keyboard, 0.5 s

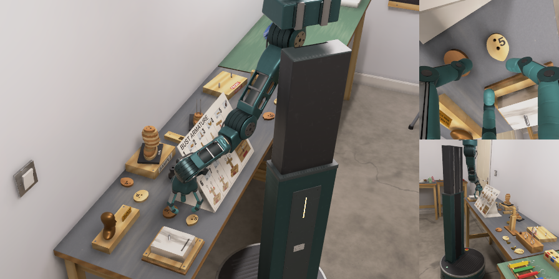R -86 1331 1437, -2 100 2, 14 3 -99, 55, tips 0 -36 153, 31 18 152, -31 18 152. Base. Camera 1409, 0 58 81, 100 0 0

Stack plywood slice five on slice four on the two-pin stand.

> d20 f17 w2 k1 l1
